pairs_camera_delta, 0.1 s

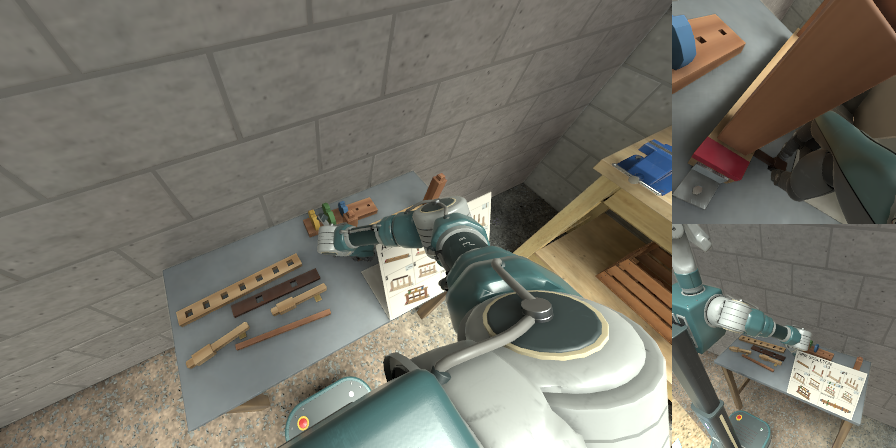R 77 111 925, 3 59 81, 90 -37 24, 2, tips 14 35 124, 16 59 126, 7 45 63, -10 43 56, -22 42 51. Base. Head -27 56. Camera 866, 0 -56 -83

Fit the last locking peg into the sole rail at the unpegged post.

position x=-6 y=-8 z=+5 rotation rx=+1.1 ry=-0.3 rz=+0.2 grip=-1 thumb thumb_x=+6 thumb_y=+31 thumb_z=-14 index index_x=+6 index_y=-31 index_z=-16 middle middle_x=+0 middle_y=+0 middle_z=+0 ring ring_x=+0 ring_y=+0 ring_z=+0 little little_x=+0 little_y=+0 little_z=+0 | base forward=+0 left=+0 turn_left=+0.0
